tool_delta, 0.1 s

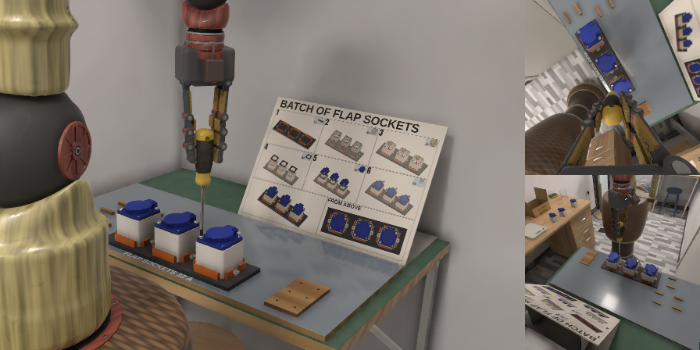R -89 307 1055, 0 100 0, 90 0 44, 31. Camera 559, 1 31 95, 100 -5 0

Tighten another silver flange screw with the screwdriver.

R500500497500500497491
